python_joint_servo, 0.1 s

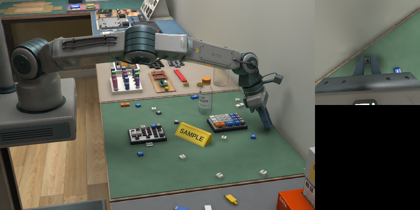R joints -148 -75 -128 55 -75 53 52, 809 -193 19, 36 -22 -91, -52 -85 1, 16. Torso joints 477. Base. Camera 249 -1245 652, 15 88 -44, 98 -18 -2
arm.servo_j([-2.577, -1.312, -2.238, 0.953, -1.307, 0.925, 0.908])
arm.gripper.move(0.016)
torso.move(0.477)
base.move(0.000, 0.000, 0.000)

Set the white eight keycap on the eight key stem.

arm.servo_j([-2.555, -1.275, -2.226, 0.998, -1.301, 0.933, 0.909])
arm.gripper.move(0.011)
